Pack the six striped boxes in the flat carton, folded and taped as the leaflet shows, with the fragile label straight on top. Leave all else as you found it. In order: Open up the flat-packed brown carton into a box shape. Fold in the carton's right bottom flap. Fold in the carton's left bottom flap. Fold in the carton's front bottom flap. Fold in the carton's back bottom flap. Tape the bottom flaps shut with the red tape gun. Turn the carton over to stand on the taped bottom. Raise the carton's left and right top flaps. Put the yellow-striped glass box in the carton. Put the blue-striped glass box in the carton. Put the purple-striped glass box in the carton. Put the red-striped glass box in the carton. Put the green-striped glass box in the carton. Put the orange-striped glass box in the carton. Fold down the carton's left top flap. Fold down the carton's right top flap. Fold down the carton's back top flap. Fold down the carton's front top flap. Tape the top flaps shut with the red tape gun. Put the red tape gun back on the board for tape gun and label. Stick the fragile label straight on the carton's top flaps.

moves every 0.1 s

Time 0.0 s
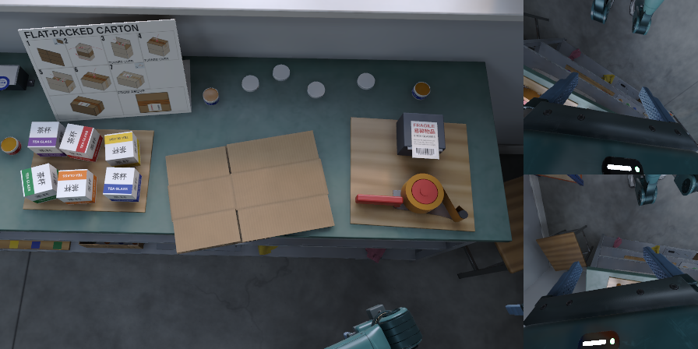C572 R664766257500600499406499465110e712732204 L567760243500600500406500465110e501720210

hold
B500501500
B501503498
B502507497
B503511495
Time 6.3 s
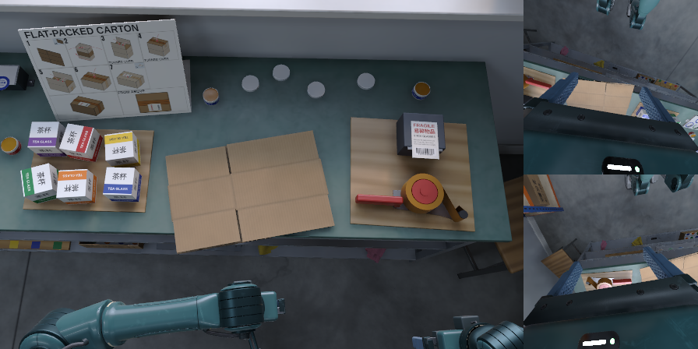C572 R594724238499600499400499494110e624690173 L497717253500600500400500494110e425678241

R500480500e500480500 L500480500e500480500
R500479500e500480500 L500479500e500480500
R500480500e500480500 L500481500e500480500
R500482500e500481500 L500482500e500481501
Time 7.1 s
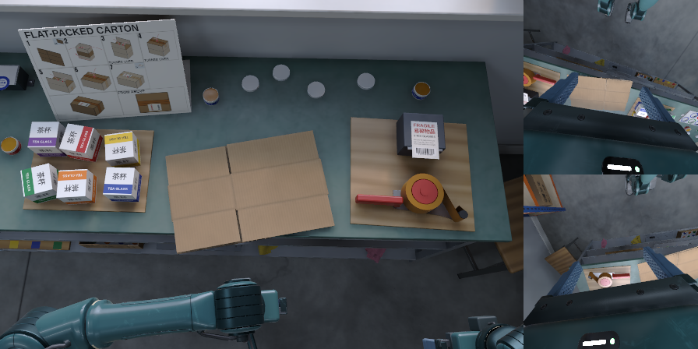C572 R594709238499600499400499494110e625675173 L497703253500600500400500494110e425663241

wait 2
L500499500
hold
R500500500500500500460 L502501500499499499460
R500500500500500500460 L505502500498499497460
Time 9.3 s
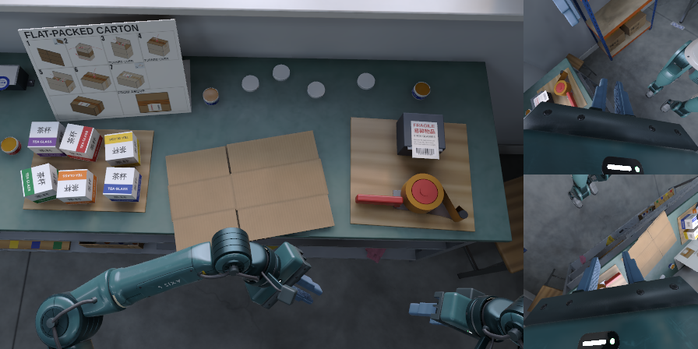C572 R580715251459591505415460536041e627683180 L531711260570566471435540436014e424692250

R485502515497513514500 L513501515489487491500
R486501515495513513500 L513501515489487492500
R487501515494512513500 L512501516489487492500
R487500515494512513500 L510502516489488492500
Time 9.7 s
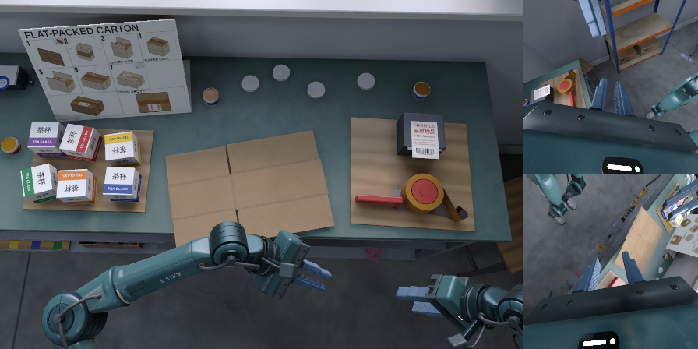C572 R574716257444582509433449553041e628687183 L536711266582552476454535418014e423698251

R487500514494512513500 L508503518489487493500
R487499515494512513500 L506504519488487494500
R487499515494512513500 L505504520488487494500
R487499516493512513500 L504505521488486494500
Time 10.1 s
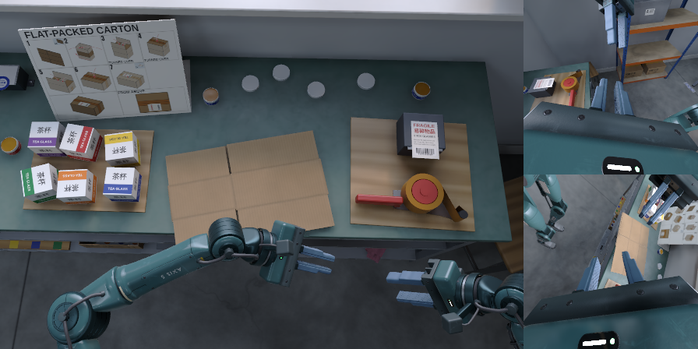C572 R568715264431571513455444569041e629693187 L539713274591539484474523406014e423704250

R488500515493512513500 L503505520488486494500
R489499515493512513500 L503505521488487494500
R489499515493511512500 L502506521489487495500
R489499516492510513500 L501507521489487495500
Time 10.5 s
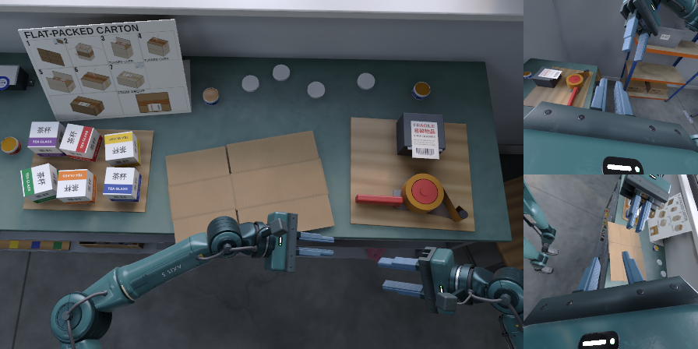C572 R563715270421559518478446581041e629698190 L540715283595530497494507400014e422708250

R490500517490510513500 L499509521488487495500
R491500517490510513500 L497511521487487495500
R491500516490510512500 L496511521487486495500
R492499516490510512500 L495511521488486495500
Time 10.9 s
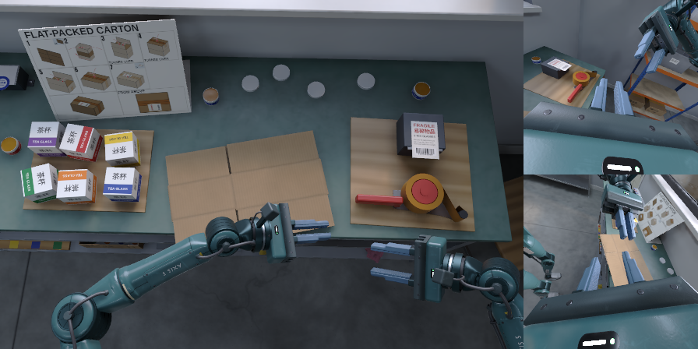C572 R558715277414546522500457590041e628708195 L539719293597523511514488402014e421711249

R492499517490509513500 L494512521488487495500
R492500517489509513500 L494513522487487495500
R492500517489509512500 L494513521487487495500
R492499517490510512500 L493512520488487495500
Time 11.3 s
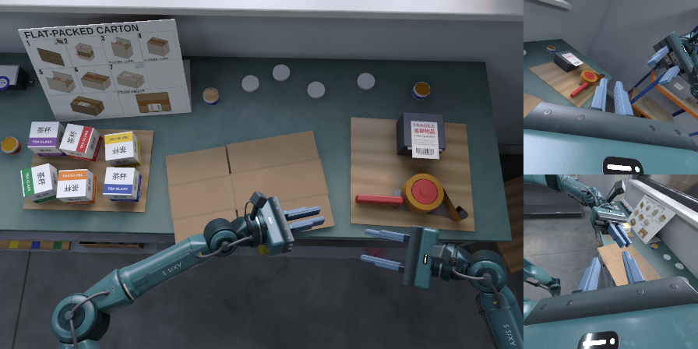C572 R555715284410534528519474595041e626714199 L537725302595519525530468410014e420712249

R494499513492508510500 L494510516491490497500
R497500506 L497505508495495499500
hold
R500500500
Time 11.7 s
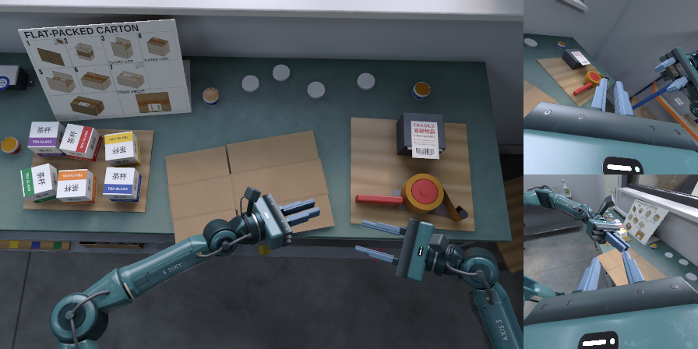C572 R553715288410529532528483595041e625717200 L535727306593519532537459417014e420711249

hold
hold
R497501507495503505500 L496507507495495498500
R494503514490507510500 L491515515490489495500
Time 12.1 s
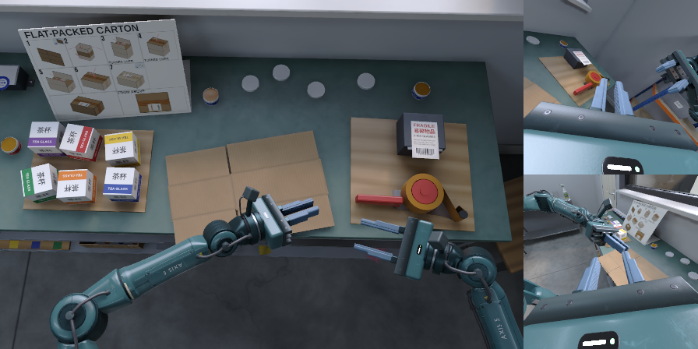C572 R552715290409526533531489594041e625717201 L534729308591519536540454421014e420711249

R493504518488508512500 L487519518488487494500
R493505519488508513500 L486519517488487495500
R494504518488508513500 L486519517488487495500
R494505518488508512500 L486519517487486495500
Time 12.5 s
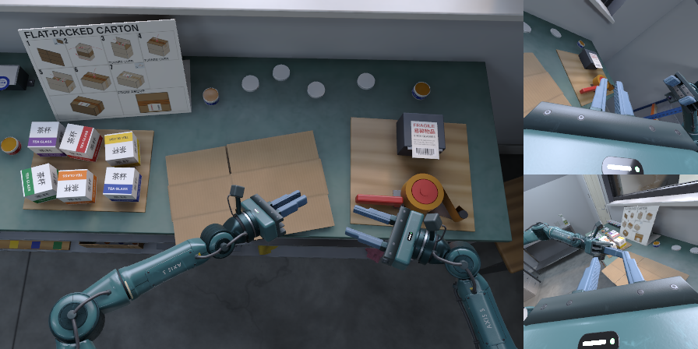C572 R549717296410517539541510591041e622723205 L529736314586519548549440437014e420710249

R494505519488508512500 L486520517487486495500
R494506519487508512500 L486519517488487495500
R494506518487508512500 L485521515488487495500
R494507518488507512500 L484521513488486495500
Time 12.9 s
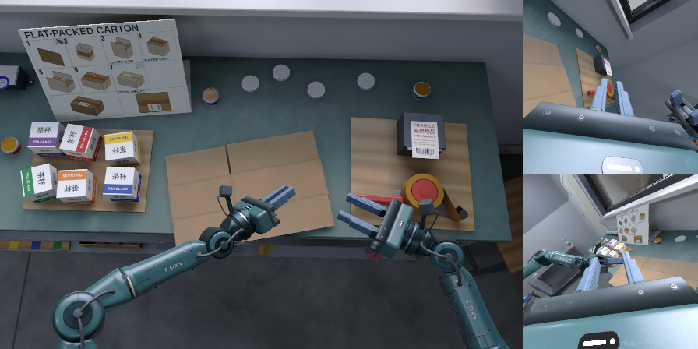C572 R546720305413509548548537580041e619727208 L522746322575523561554424463014e421708250

R494509518488507511500 L483521511489486494500
R493511518487508511500 L482523510489486494500
R492513518486508511500 L480525509489486494500
R493515518486508511500 L480524508489486494500
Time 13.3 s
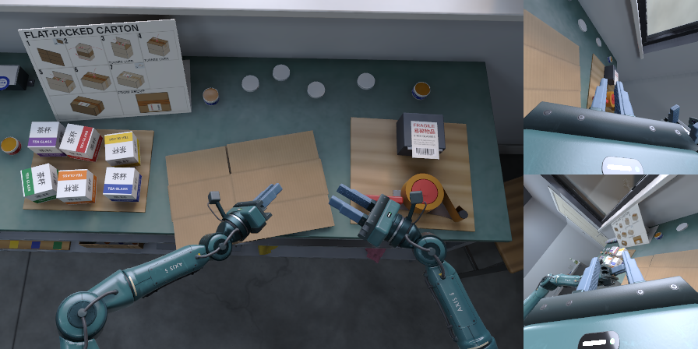C572 R543724312417506555548557567041e616730212 L516755326565527570552416484014e421710250

R493515518487508511500 L479524508489486494500
R493515518487508511500 L479524508489485494500
R493515518486507511500 L480524507490485495500
R493516518486507510500 L480524507490486495500
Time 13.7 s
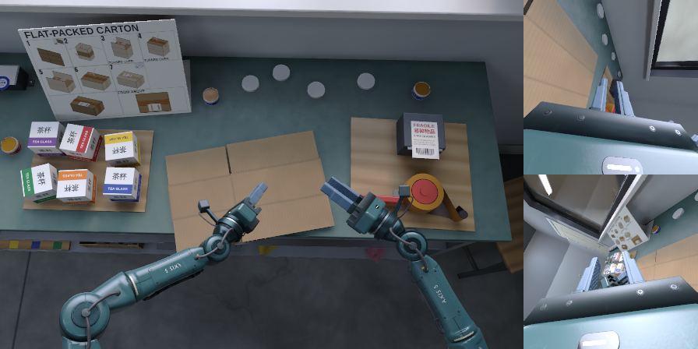C572 R540731321423505564543578545041e613732216 L506766329550535579544411512014e421714249

R492518517486508510500 L479525505490486494500
R491521515486509509500 L478525503491485494500
R490524514486509509500 L477525500491484494500
R490525515486509508500 L476524498492484494500
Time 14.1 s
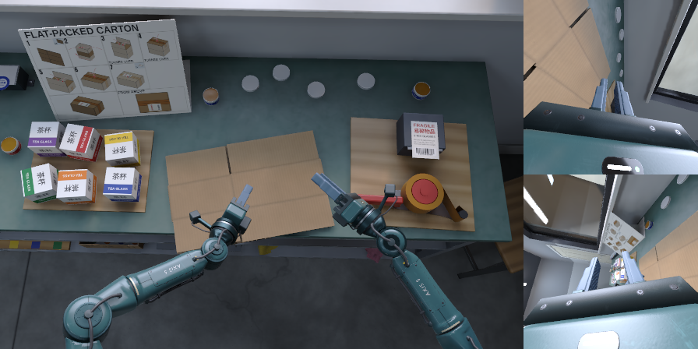C572 R536739326430508571537589526041e610732221 L497776330538542583532410530014e421719248

R490526514486509508500 L475525496493484495500
R489527513486509508500 L475526496493484495500
R489529512485510508500 L475525496492483494500
R489529511485510507500 L475525496492483495500e501510497
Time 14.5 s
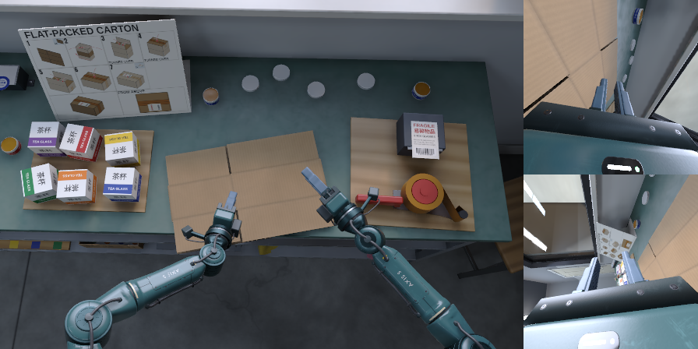C572 R531752333440518578526596498041e607728228 L485788328519550585513413548014e419725246

R488531509485510506500 L476525496493485495500e501509497
R488534507485511505500 L479522496494486495500
R488535506485511503500 L483517497495489496500
R488537504485511503500 L490511498496493498500
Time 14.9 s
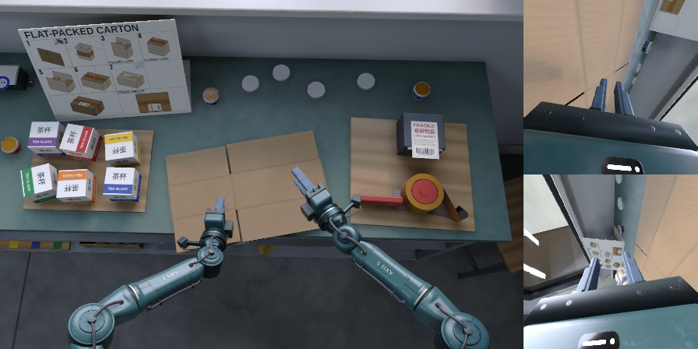C572 R526766336451532581518595474041e600721238 L477796327507556582498417556014e419729244

R489536502485511502500 L495505499498497499500
R489537500485512501500 L499502499500499500500
R490535498486513500500
R490536495486513499500
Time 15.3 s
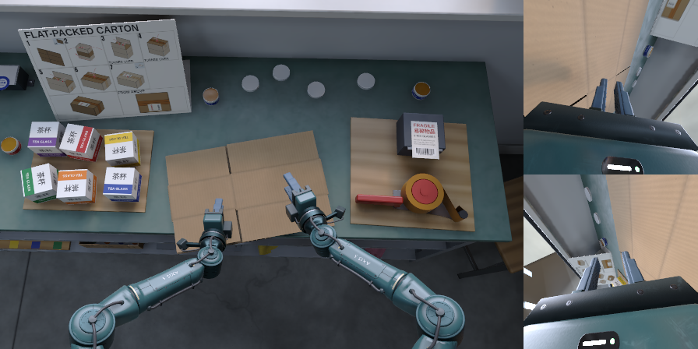C572 R522782335466548581510587452041e590718246 L476798327506557582497418557014e419730244

R492534494487513498500
R493531493488511497500
R495524494491509498500
R497516496494506498500
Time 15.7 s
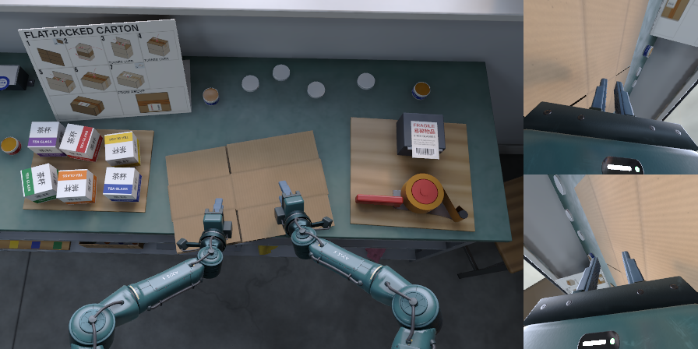C572 R520793333479560577505579439041e580718251 L476797327506557582497418557014e419730244

R498508498497503499500
hold
hold
hold
R500507499 L501506501
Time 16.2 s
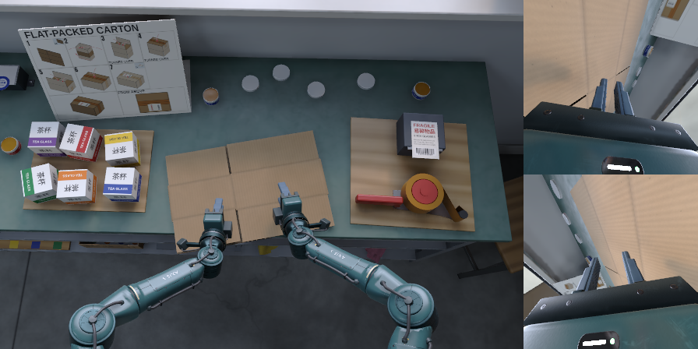C572 R519795333482562576504578437041e578719252 L476797327506557582497418557014e419730244

R499515498 L503512502
R499522498 L505518501
R499522499 L505520501
R499518498 L502517500
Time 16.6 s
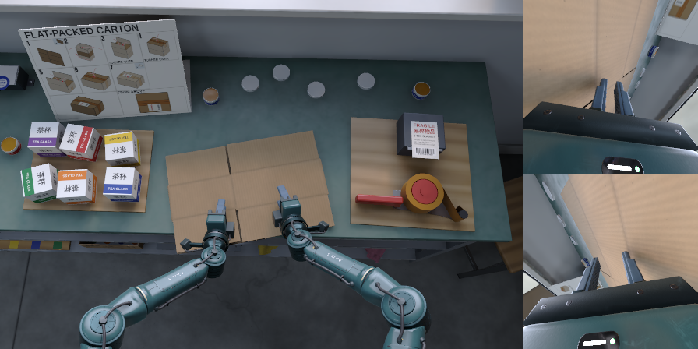C572 R519803332482562576504578437041e576725250 L478804327505557582497418557014e424734243

R499510498 L501510499
R499508495 L500508497
R499507490e504499499 L500508493
R498507481 L498508487
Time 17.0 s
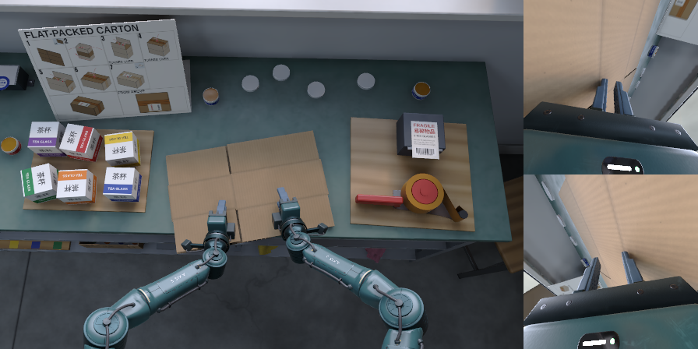C572 R519804332482561577504579439039e576726250 L478805327505555583497417556013e424736242

R496507473 L497508481
R496508469 L496508478
R496508470 L496508479e488500497
R497509476 L497508483e492499498
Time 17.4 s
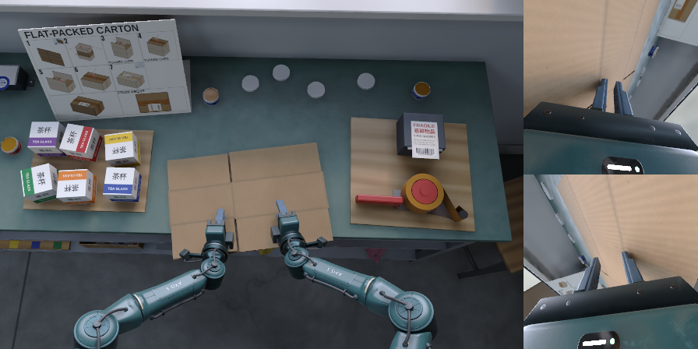C572 R518803321482561578504579439039e581726248 L477805320506555583497417555013e419736241

R497507483 L497508488
R498503489 L498504492
R499499493498500500500 L499500494498500500500
R500493492502500500500 L502494492500501499500
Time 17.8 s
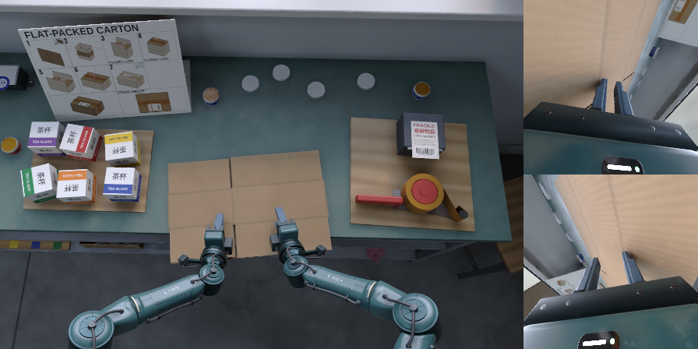C572 R517803317482561577504579438040e582726247 L476805317506555583497417556014e417735240

R501489487507501500500 L505489487504503499500
R501490480512502499500e508510492 L509488479508505498500
R502494473516503498500e505516490 L511493471510506498500
R502496469518504499500 L512495467511507498500
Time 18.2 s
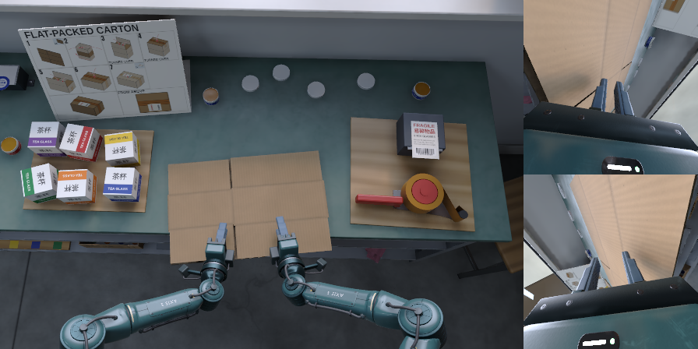C572 R517800309485548586504587452041e586730244 L480801309513547587499412548014e412737238

R502496468518504499500 L512495467512507498500
R501497468518503498500 L513496467513507497500e495513490
R501498467519503498500 L513497466513507497500e498512491
R501499468518503499500 L512497468512507498500
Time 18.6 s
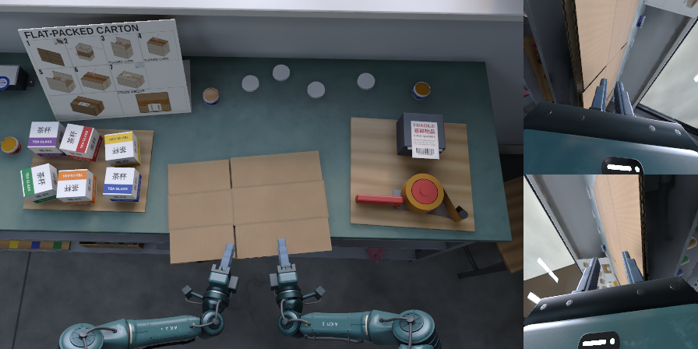C572 R518798295489524597503597476041e585741238 L485799294523530593499405531014e410742233

R501502472516503499500 L512498471511506498500
R501510480513503499500 L510503479508505498500
R501518488510502499500e482519493 L509508488506504499500
R500525495506501499500 L506511496504502500500
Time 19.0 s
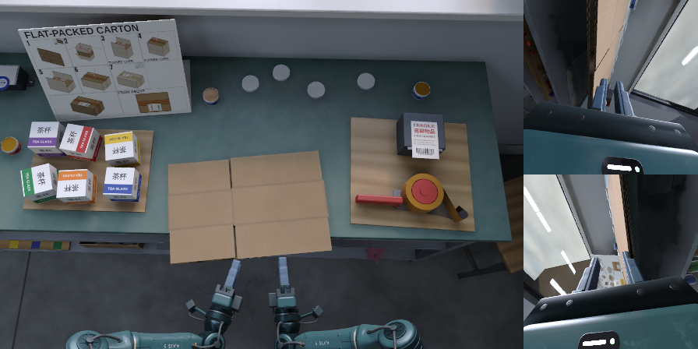C572 R518800286493506600503600495041e579750234 L489799285530518594499402519014e411748230

R500527500503501500500 L504513500502501500500
R501523502502501500500 L503510502501501500500
R501515502 L502507501501501500500
R500507501 L501504500
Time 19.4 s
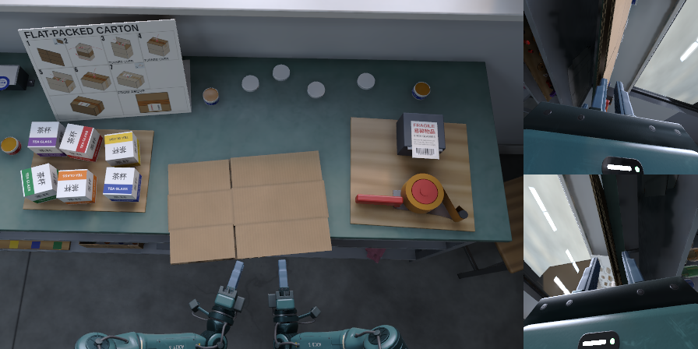C572 R518810286494500600503600501041e573756231 L491804285532515594499401516014e414750229

hold
hold
hold
R501500502 L501499501
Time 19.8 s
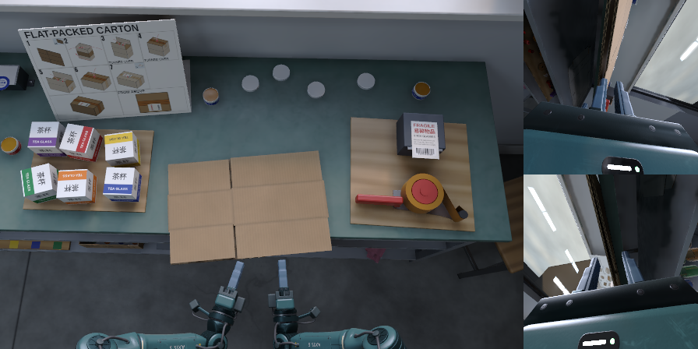C572 R518811286494500600503600500041e573756231 L491804285532515594500401516014e414751229

R501499504500499500500 L502499501500499500500
R501498508 L503500501
R501498511500498500500 L503500501500499500500
R501499516 L502500501500499500500
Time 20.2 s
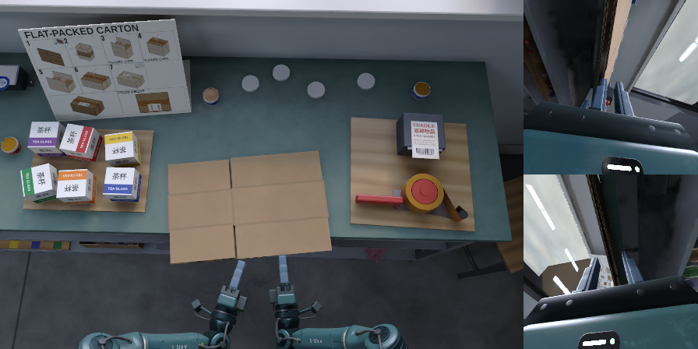C572 R519810289492500600503600500041e574755232 L492804286531514594499401515014e415751229

R500500519 L501500501500499500500
R499500520
R499500518e493496507
R499500514
